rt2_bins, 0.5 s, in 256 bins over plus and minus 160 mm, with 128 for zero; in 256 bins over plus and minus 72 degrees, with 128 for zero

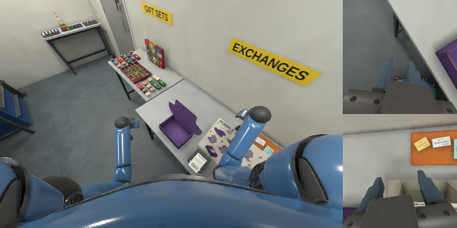R 425 -472 325, 39 -32 -86, -69 -72 -4, 70. L 507 230 182, 41 -3 -91, -9 -100 0, 30. Base. Camera 100 -6 927, 55 -4 -84, -7 -100 0

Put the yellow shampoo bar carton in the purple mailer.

0 128 128 128 128 128 128 64 128 128 128 128 128 128 174 115 82 139
